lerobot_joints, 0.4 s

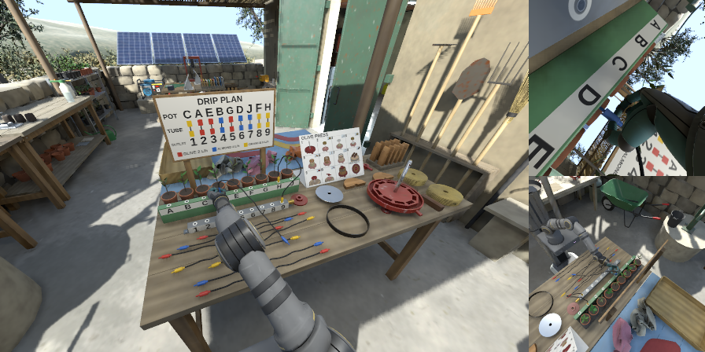R joints -27 55 -24 78 5 -33 -70, 751 92 966, 86 -49 -12, 50 87 0, 2, tips 16 28 91, 17 48 92, 5 38 52. Torso joints 522. Base. Head -20 34. Camera 23 129 1512, 78 -28 -57, -34 -94 0
{"j1.pos": -26.9, "j2.pos": 55.2, "j3.pos": -24.3, "j4.pos": 77.6, "j5.pos": 5.2, "j6.pos": -33.3, "j7.pos": -69.8, "grip.pos": 3, "thumb_x.pos": 16.2, "thumb_y.pos": 27.9, "thumb_z.pos": 90.7, "index_x.pos": 16.8, "index_y.pos": 47.9, "index_z.pos": 91.7, "middle_x.pos": 5.4, "middle_y.pos": 37.7, "middle_z.pos": 52.1, "t1.pos": 522.0, "forward.pos": 0.0, "left.pos": 0.0, "turn_left.pos": 0.0, "pan.pos": -19.8, "tilt.pos": 34.5}

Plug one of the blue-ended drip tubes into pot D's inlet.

{"j1.pos": -26.9, "j2.pos": 56.1, "j3.pos": -24.2, "j4.pos": 77.4, "j5.pos": 5.6, "j6.pos": -33.9, "j7.pos": -69.9, "grip.pos": 0, "thumb_x.pos": 16.8, "thumb_y.pos": 37.9, "thumb_z.pos": 85.7, "index_x.pos": 17.8, "index_y.pos": 38.0, "index_z.pos": 85.7, "middle_x.pos": 5.4, "middle_y.pos": 37.7, "middle_z.pos": 52.0, "t1.pos": 522.0, "forward.pos": 0.1, "left.pos": -0.2, "turn_left.pos": 0.0, "pan.pos": -19.8, "tilt.pos": 34.5}
